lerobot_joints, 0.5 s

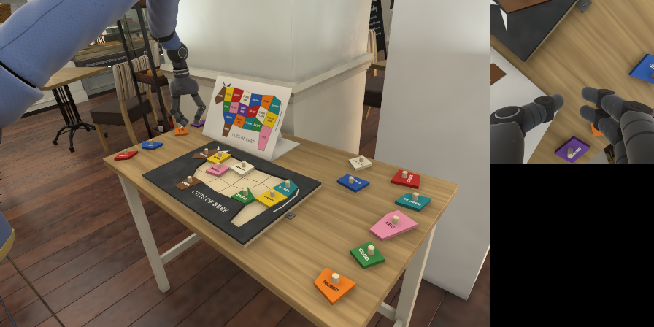R joints -39 132 17 99 -56 27 48, 725 -573 90, -2 1 -100, 18 98 1, 24, tips 0 -24 177, 15 23 178, -15 22 178. Torso joints 564. Base. Camera -459 -751 529, 87 -2 -49, -8 -99 -10
{"j1.pos": -39.3, "j2.pos": 132.0, "j3.pos": 17.4, "j4.pos": 99.1, "j5.pos": -56.3, "j6.pos": 27.2, "j7.pos": 48.1, "grip.pos": 16, "thumb_x.pos": 0.0, "thumb_y.pos": -24.2, "thumb_z.pos": 177.0, "index_x.pos": 15.2, "index_y.pos": 22.6, "index_z.pos": 178.4, "middle_x.pos": -15.2, "middle_y.pos": 22.4, "middle_z.pos": 178.3, "t1.pos": 564.1, "forward.pos": 0.0, "left.pos": 0.0, "turn_left.pos": 0.0}

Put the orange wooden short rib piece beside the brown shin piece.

{"j1.pos": -49.2, "j2.pos": 140.5, "j3.pos": 22.7, "j4.pos": 89.8, "j5.pos": -51.9, "j6.pos": 29.9, "j7.pos": 43.3, "grip.pos": 16, "thumb_x.pos": 0.0, "thumb_y.pos": -24.3, "thumb_z.pos": 177.2, "index_x.pos": 15.2, "index_y.pos": 22.5, "index_z.pos": 178.4, "middle_x.pos": -15.2, "middle_y.pos": 22.5, "middle_z.pos": 178.3, "t1.pos": 564.0, "forward.pos": 0.0, "left.pos": 0.1, "turn_left.pos": 0.0}
